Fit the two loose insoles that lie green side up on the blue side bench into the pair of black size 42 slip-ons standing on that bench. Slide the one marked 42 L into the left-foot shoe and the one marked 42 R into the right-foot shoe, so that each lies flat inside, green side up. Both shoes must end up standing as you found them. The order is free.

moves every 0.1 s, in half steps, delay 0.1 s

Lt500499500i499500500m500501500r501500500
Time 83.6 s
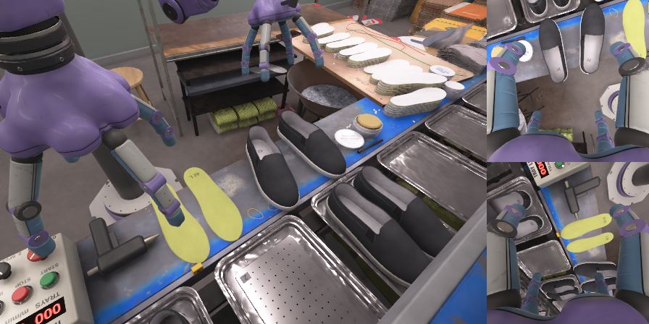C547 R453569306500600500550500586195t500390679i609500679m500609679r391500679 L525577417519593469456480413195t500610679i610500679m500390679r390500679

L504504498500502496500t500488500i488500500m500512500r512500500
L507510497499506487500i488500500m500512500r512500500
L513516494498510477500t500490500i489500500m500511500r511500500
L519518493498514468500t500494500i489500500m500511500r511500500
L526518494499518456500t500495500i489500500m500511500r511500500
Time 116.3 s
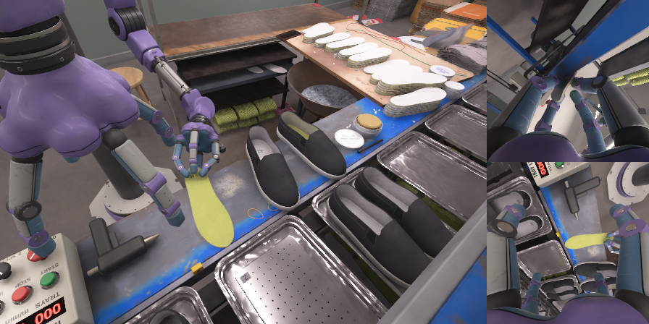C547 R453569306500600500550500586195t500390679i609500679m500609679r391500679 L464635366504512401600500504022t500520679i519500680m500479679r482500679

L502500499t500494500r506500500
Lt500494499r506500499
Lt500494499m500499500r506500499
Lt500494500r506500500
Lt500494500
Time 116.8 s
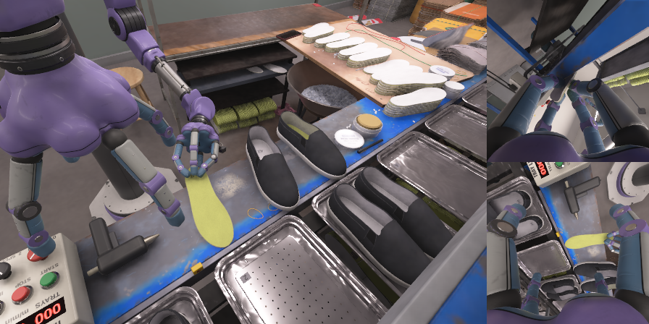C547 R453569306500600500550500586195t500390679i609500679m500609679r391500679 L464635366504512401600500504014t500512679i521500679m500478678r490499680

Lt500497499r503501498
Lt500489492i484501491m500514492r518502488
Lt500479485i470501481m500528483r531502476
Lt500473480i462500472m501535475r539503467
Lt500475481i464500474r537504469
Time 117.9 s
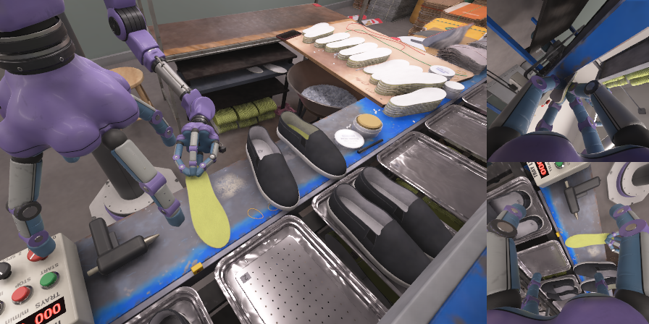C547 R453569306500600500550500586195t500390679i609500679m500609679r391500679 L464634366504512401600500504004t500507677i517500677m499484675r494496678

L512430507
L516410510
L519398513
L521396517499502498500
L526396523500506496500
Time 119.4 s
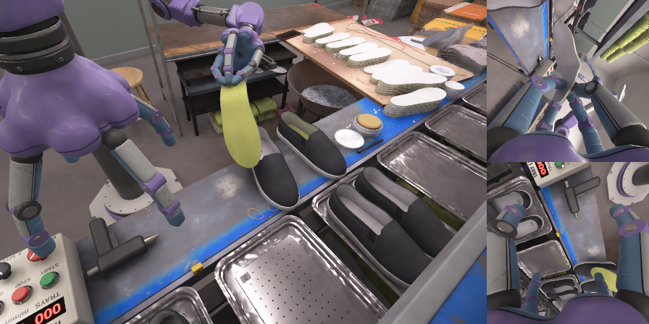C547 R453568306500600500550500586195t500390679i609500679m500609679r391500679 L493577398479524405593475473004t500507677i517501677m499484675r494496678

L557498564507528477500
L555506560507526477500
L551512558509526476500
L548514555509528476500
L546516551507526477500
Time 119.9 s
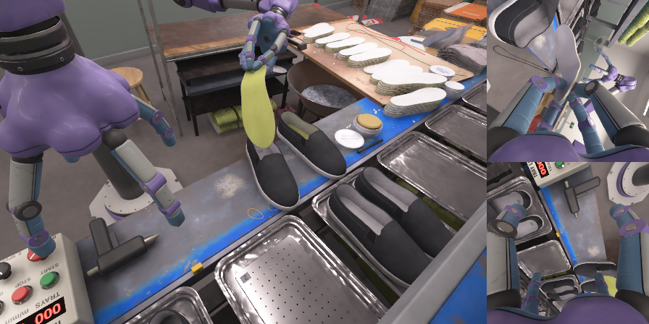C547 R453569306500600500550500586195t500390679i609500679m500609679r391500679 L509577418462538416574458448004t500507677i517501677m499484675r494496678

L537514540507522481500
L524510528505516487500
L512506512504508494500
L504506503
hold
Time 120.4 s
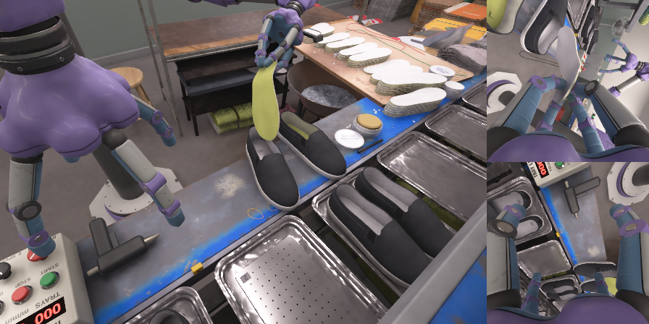C547 R453569306500600500550500586195t500390679i609500679m500609679r391500679 L516580426456546423560452436003t500507677i517501677m499484675r494496678

hold
hold
hold
L499518498497502499500
L500538496495504498500
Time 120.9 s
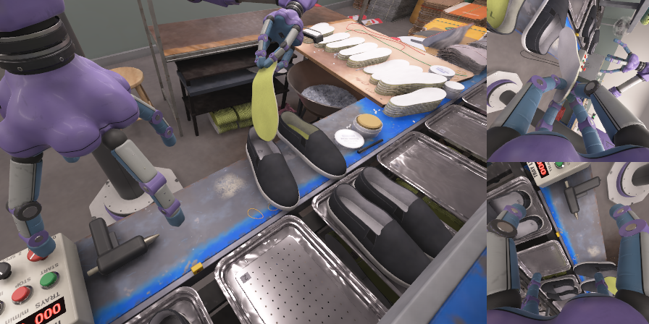C547 R453569306500600500550500586195t500390679i609500679m500609679r391500679 L516580426455546423560452436003t500507677i517501677m499484675r494496678

L499552489495504498500
L500556487496504500500
L502556481
L503550474497500499500
L501542475498498501500
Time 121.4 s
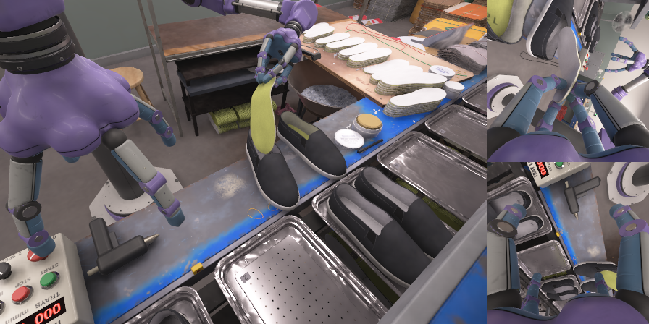C547 R453569306500600500550500586195t500390679i609500679m500609679r391500679 L516594423453543423558449436003t500507677i517501677m499484675r494496678

L500538480499494503500
L497528484502490504500
L494520487507486501500
L492510488513480499500
L489506490518474496500
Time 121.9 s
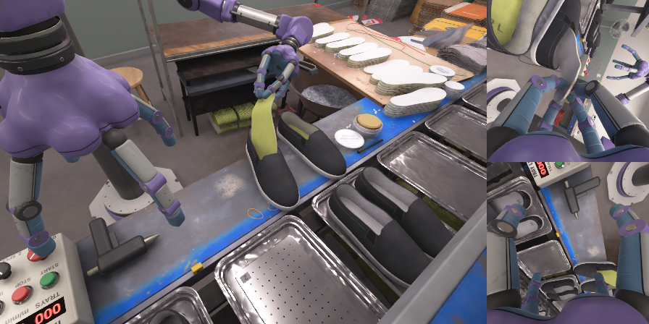C547 R453569306500600500550500586195t500390679i609500679m500609679r391500679 L515602418459544420564452440003t500507677i517501677m499484675r494496678

L481506489518470496500
L476508487515470495500
L476508487512472497500
L481506487508476498500
L489510481504484500500
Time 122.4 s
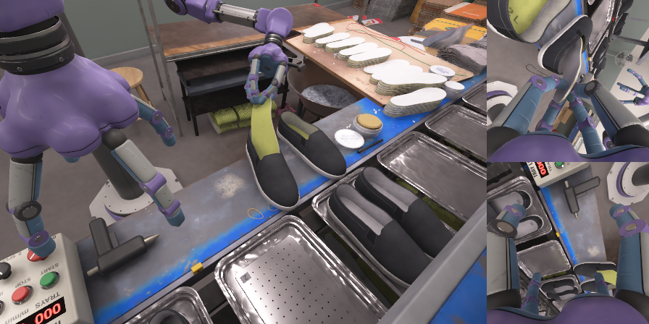C547 R453569306500600500550500586195t500390679i609500679m500609679r391500679 L511605414481557420576457451003t500507677i517501677m499484675r494496678

L497512475503492501500
L500514471504496500500
L501512475504496498500
L500508487
hold
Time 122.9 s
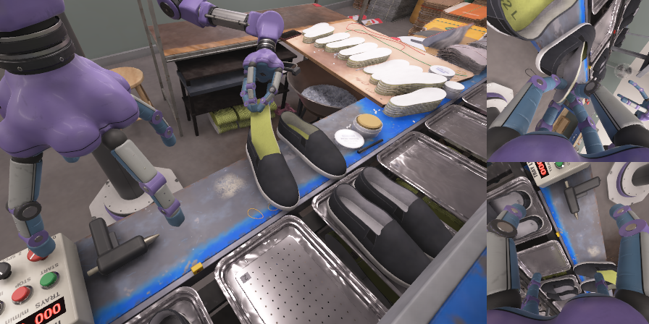C547 R453569306500600500550500586195t500390679i609500679m500609679r391500679 L510608408487560421579459456003t500507677i517501677m499484675r494496678

L500500500
hold
L499502498502498499500
L495508494501492497500
L490514489501484497500
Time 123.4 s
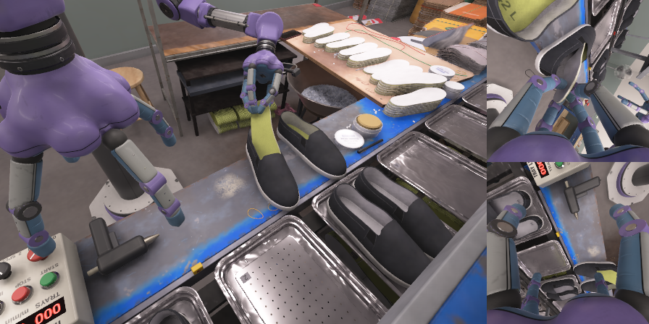C547 R453569306500600500550500586195t500390679i609500679m500609679r391500679 L510608407488560421580458457003t500507677i517501677m499484675r494496678

L490516483507478501500
L493514477512474503500
L497510470517474508500
L499506470519476511500
L501504473516482510500
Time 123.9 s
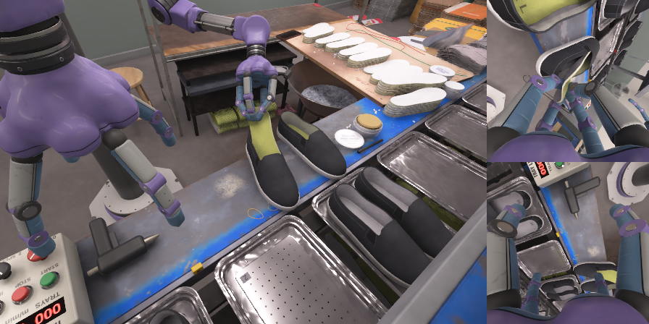C547 R453568306500600500550500586195t500390679i609500679m500609679r391500679 L509612402502568426589465471003t500507677i517502677m499484675r494496678

L501502479512488507500
L501500488507494506500
hold
hold
hold
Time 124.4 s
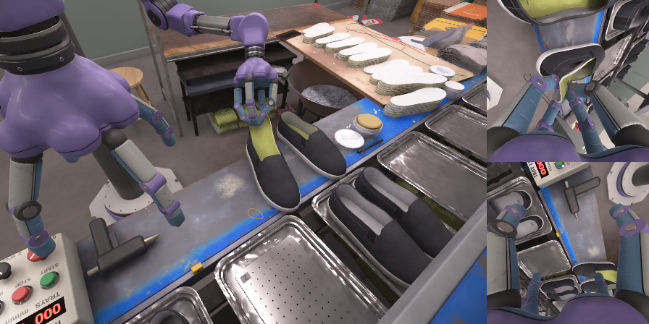C547 R453568306500600500550500586195t500390679i609500679m500609679r391500679 L509612399504573432593472475003t500507677i517502677m499484675r494496678

L502502490501496502500
L503502483502494504500
L503500479503494505500
L503500479505492506500
L503500479505492506500
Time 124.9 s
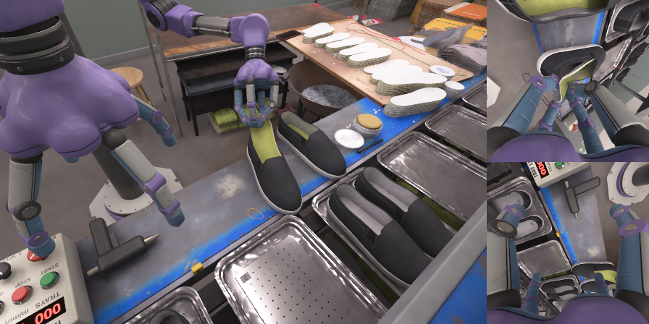C547 R453568306500600500550500586195t500390679i609500679m500609679r391500679 L510612396505574433594475479003t500507677i517501677m499484675r494496678

L502500481503494505500
L501500488
hold
L501502497
hold
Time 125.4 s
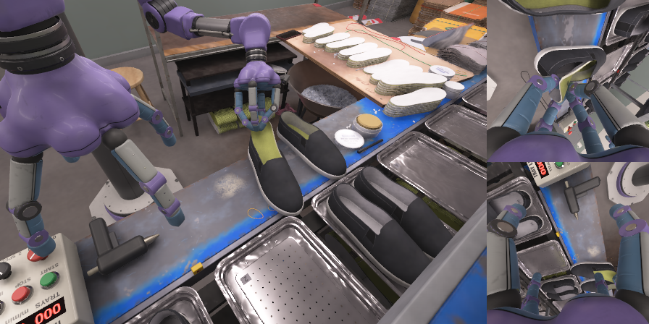C547 R453568306500600500550500586195t500390679i609500679m500609679r391500679 L510612393505576435596478482003t500507677i517501677m499484675r494496678

hold
R500504491493496499500
R504508480484490499500
R512512470475486499500
R523512460467480496500
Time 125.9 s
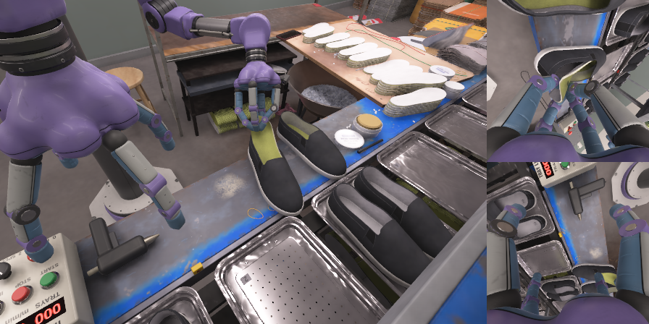C547 R453570302501600492546506589195t500390679i609500679m500609679r391500679 L510612393505576435596478482003t500507677i517501677m499484675r494496678

R536510454462476489500
R546506452458472487500
R555502452457470485500
R558504455457470485500
R558506455456472486500
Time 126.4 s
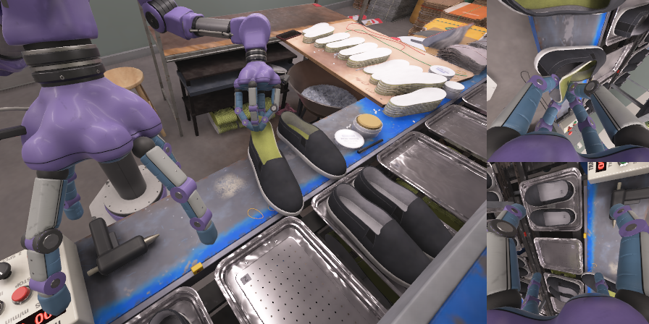C547 R465571289516591461526534590195t500390679i610500679m500609679r391500679 L510612393505576435596478482003t500507677i517501677m499484675r494496678

R556508458454472486500
R549512459453472489500
R540516459452476492500
R532520460450478493500
R526520466448480493500
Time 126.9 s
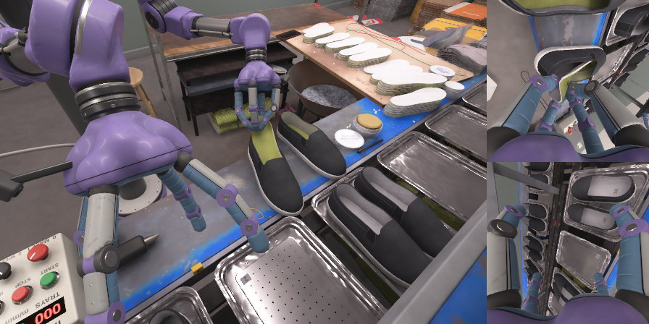C547 R478573278533570437511564576195t500390679i610500679m500610679r391500679 L510612393505576435596478482003t500507677i517501677m499484675r494496678

R522518472448480493500
R520516482450478493500
R522512494451476494500
R527508505452472496500
R536502521455468499500
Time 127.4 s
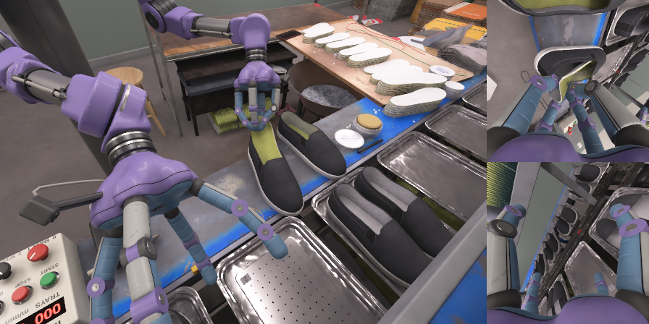C547 R486576271552532421502592539195t500390679i610500679m500610679r391500679 L510612393505576435596478482003t500507677i517501677m499484675r494496678

R542502533459466502500
R550500545462462504500
R554502554466460507500
R555504560468460511500
R558506566467458515500
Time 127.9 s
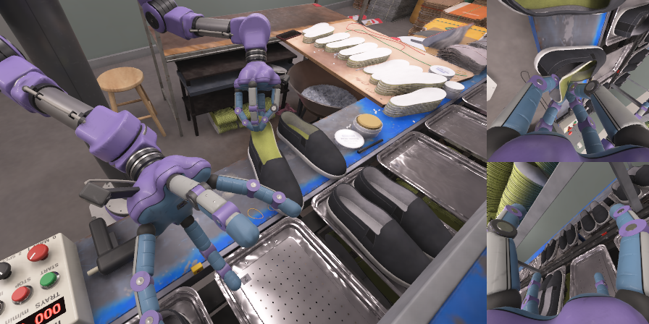C547 R499575282575509435491600503195t500390679i610500679m500610679r391500679 L510612393505576435596478482003t500507677i517501677m499484675r494496678

R557508568468458517500
R553512570472458520500
R551516571473460522500
R547524571474460524500
R541526569473460526500
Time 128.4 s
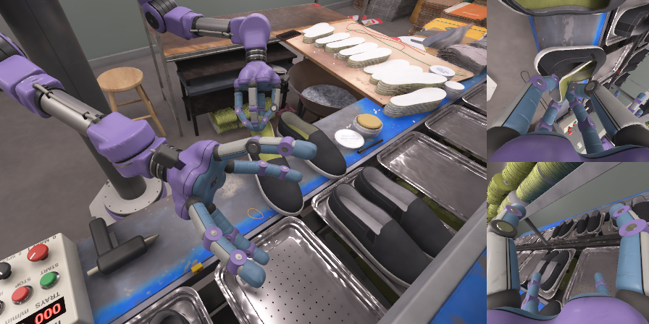C547 R514578302593510463479593471195t500390679i610500679m500610679r391500679 L510612393505576435596478482003t500507677i517501677m499484675r494496678

R536528567473462528500
R530532563473464528500
R524536560473466528500
R518538551477470526500
R516538548483476521500
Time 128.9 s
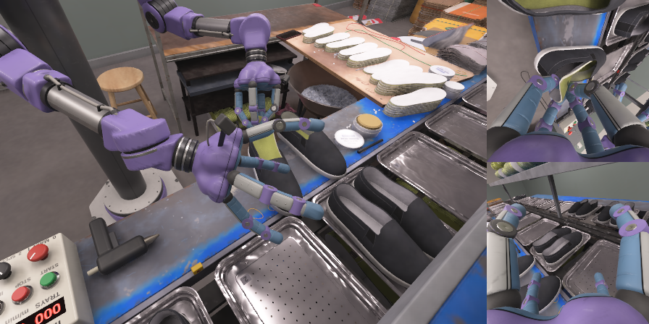C547 R522587320596527490472576441195t500390679i610500679m500610679r391500679 L510612393505576435596478482003t500507677i517501677m499484675r494496678

R518538542493486512500
R519538540
R517536532
R512534525
R509526515
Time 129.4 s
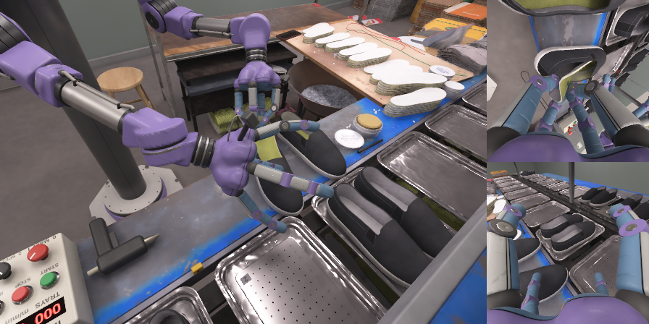C547 R527597331594534496472570434195t500390679i610500679m500610679r391500679 L510612393505576435596478482003t500507677i517501677m499484675r494496678

R504522509
R502520504
R502518504
hold
R499508503r495503498
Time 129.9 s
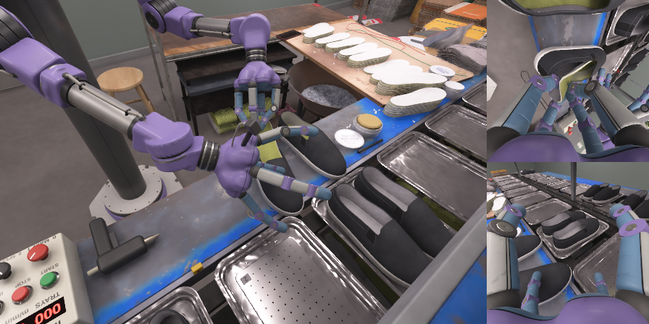C547 R528602333594534496472571435195t500390679i610500679m500610679r395497680 L510613393505576435596478482003t500507677i517502677m499484675r494496678

R498506501498500501500r493504498
Rr492504497
Rr491505497 L501500497
Rr490506496 L503500492
Rr489506496 L505500487
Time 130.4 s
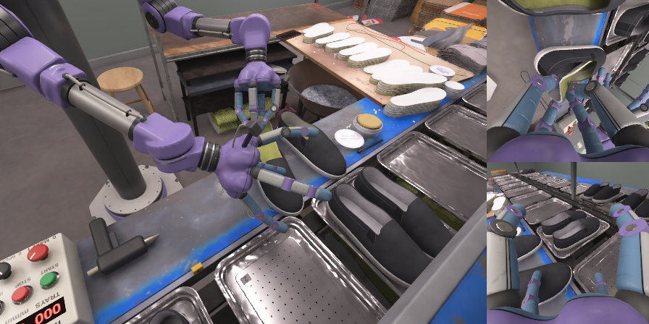C547 R528602333594534496472571435195t500390679i610500679m500610679r395497681 L511613392505576435596478482003t500507677i517501677m499484675r494496678

Rr489506496 L508500483
Rr488506495 L506502484
R497506504 L504502489
Rr488505495
Rr488504495
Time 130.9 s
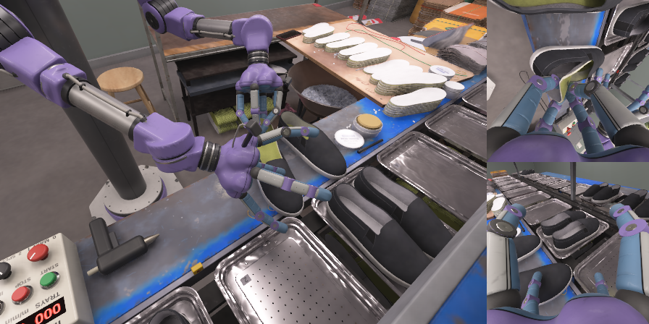C547 R528602333594533496472571435195t500390679i610500679m500610679r393500680 L512613390505576435596478482003t500507677i517501677m499484675r494496678

Rr488504495
Rr488504495
L504500494500496504500
Rr488503495 L508500489501494511500
L510500484499490516500
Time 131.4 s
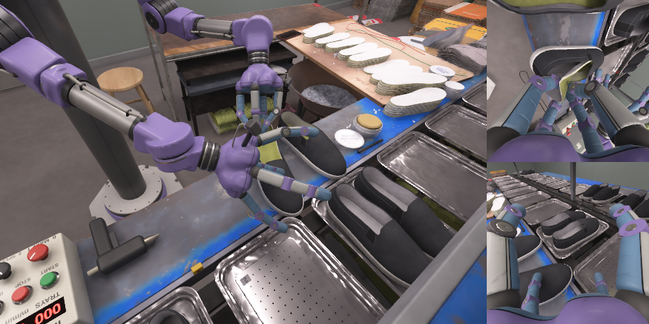C547 R528602333594533496472570435195t500390679i610500679m500610679r391502679 L512613389504576435597481483003t500507677i517501677m499484675r494496678

Rr488502495 L511504481499488521500
L511504481499490521500
Rr489501495 L513504481498492519500
L511504481499492516500
L511504481499492516500
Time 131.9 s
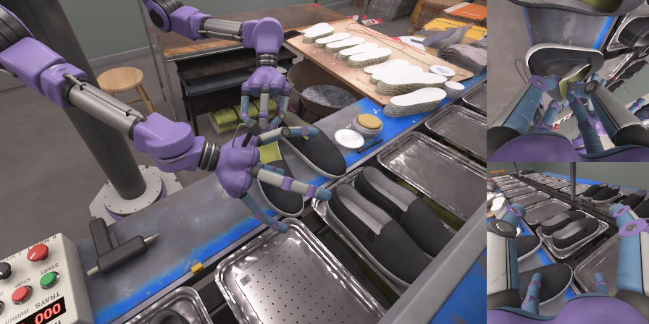C547 R528602333594533496472570435195t500390679i610500679m500610679r390501679 L515613385496576435600498492003t500507677i517501677m499484675r494496678

L509504482500492513500
L509504487499494512500
L505502491
hold
Rr489503495
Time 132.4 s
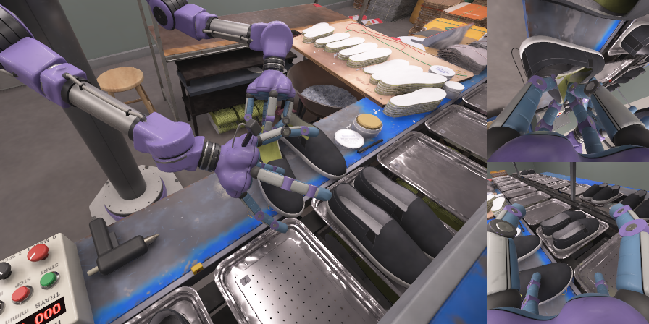C547 R528602333594533496472571435195t500390679i610500679m500610679r390499679 L516614383492575434600508497003t500507677i517501677m498484675r494496678

hold
Lt500477483i466499475r536504470
Rr488504495 Lt500486489i474499483m502522485r524504480
L503502496t500505498i493499495m502505497r500504494
L502500495t500514502i507499501m502492503r483504501
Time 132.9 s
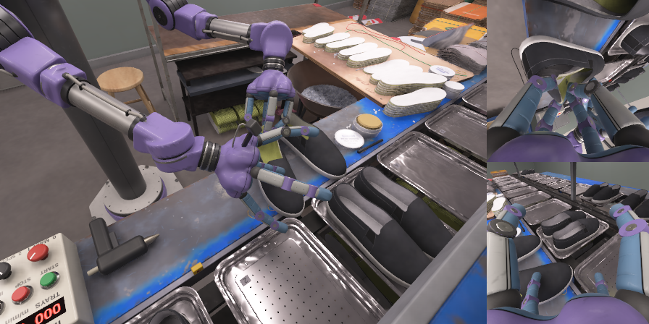C547 R528602333594534496472571435195t500390679i610500679m500610679r391499679 L516613383492575434600508497004t500508677i517501677m498484675r493496677

Rr487505494 L503498496500500500500t500516502i509499502m502490503r482503502
L501498497t500514503i509500503m502490504
Li505500502
L499498498t500502501i501500501m500498501
Rr486506494 L500496500i499500500
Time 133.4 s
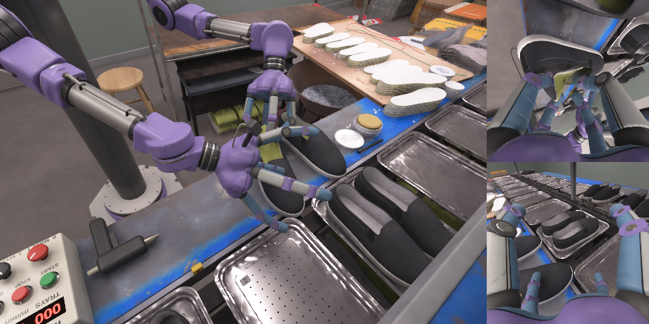C547 R528602333594534496472571435195t500390679i610500679m500610679r392499679 L516613382492575434600508497033t500527679i527500680m500474679r475500678

L499494503
L497488508t500500499i499500499
L493476519
Rr485507493 L491464528
L491458533
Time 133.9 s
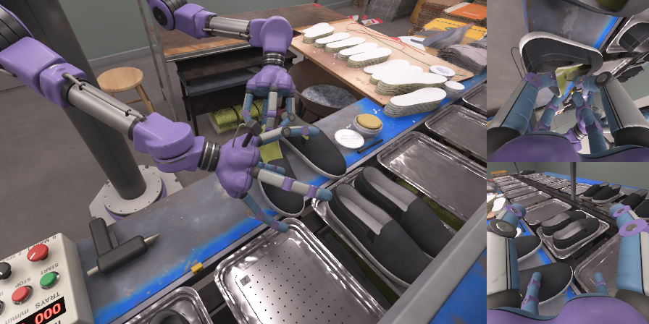C547 R528602333594534496472571435195t500390679i610500679m500610679r391499679 L515609385493575434600507497033t500526679i526500679m500474679r475500679

L489458534
L490464531
Rr485507493 L492472521
L496484511
hold
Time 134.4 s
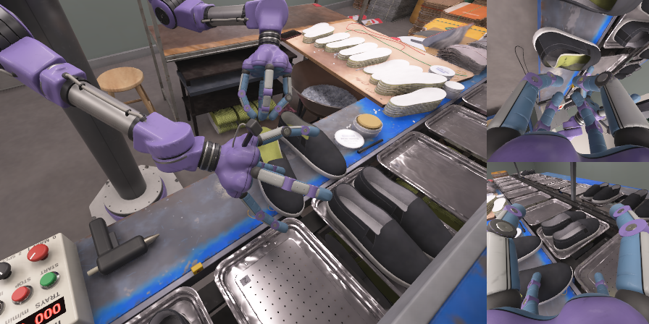C547 R528602333594534496472571435195t500390679i610500679m500610679r391500679 L513600392493575434600507497033t500526678i526500679m500474679r475500679

Rr484507493
hold
Lt500506500i507500500m500494499r493500500
R494510511496496502500 Lt500518500i519500500m500482499r481500500
R493510519496492502500 Lt500528500i529500500m500471500r471500500
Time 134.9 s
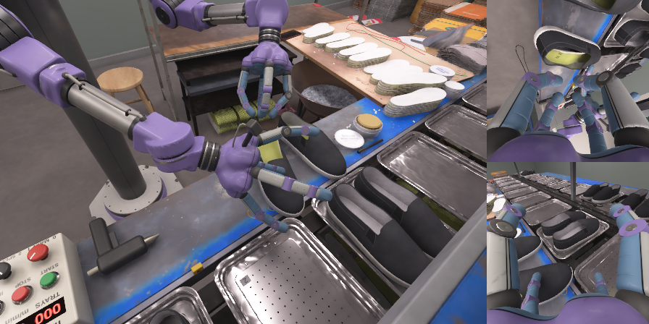C547 R528601333594534497473571435195t500390679i610500679m500610679r392501679 L513599392492575434600508497046t500534679i533500679m500468678r468500678

R491512524496490502500 Lt500534500i535500500m500464500r464500500
R490514527496490502500r481505491 Lt500536500i538500500m500462500r462500500
R492512526497490504500r479504490 Lt500536500i539500500m500462500r461500500
R491510524499490503500r477503489 Lt500536500i539500500m500462500r462500500
R489496510499494498500r476503489 Lt500529500i528500500m500472500r472500500
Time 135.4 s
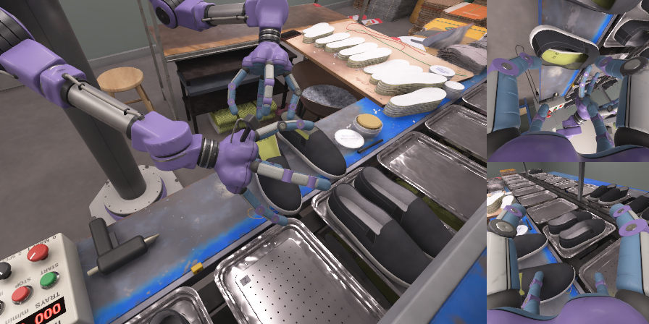C547 R527601338594533503477570433195t500390679i610500679m500610679r394502680 L513599392492575434600508497162t500592680i591500680m500410680r409500680

R485482496499496494500r476502489 L502498499t500515500i519500499m500480499r481500499
R474468477498498492500 L502490490497498499500t500507500
R462462461499500494500r490501495 L504480476495494498500t500504499
R447456443499502498500r505498503 L503468465494492496500
R437456432499504503500r515497508 L505462458491492495500t500500499
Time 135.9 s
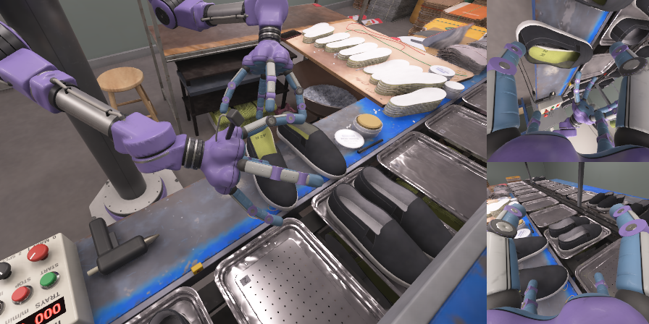C547 R519592330596529503480571433195t500390679i610500679m500610679r373503671 L514595388495573432600506500195t500610679i610500679m500390679r390500679

R431458429500504504500r517497508 L506464453489492494500t500499500
R431458429500504504500 L507470450489490494500
R434460430500504504500 L508482446489488494500
R440462433500504504500 L507490444489488494500
R454470449499504503500 L506498453490490494500
